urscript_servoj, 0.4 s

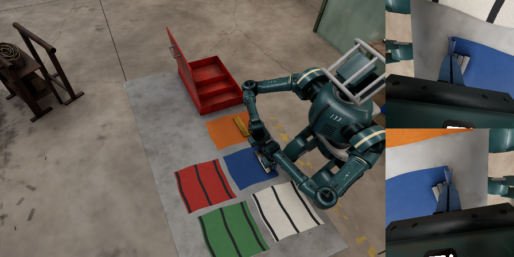R joints 71 31 -78 106 90 -101 -15, 365 -93 51, -27 -1 -96, -96 1 27, 2. L joints 72 23 -80 102 90 -99 -12, 363 46 52, -28 -1 -96, 96 -1 -28, 2. Torso joints 338. Base. Camera 987 610 1319, -19 -59 -78, -94 34 -3
servoj([1.2371, 0.5393, -1.3688, 1.8444, 1.5678, -1.7554, -0.2641]) # right
rq_move(251) # right
servoj([1.2596, 0.4054, -1.3960, 1.7741, 1.5763, -1.7276, -0.2161]) # left
rq_move(251) # left
set_torso([0.338])
set_base([0.000, 0.000, 0.0000])

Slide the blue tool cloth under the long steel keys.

servoj([1.2347, 0.5411, -1.3700, 1.8418, 1.5657, -1.7535, -0.2677]) # right
rq_move(248) # right
servoj([1.2604, 0.4039, -1.3972, 1.7719, 1.5763, -1.7290, -0.2162]) # left
rq_move(250) # left
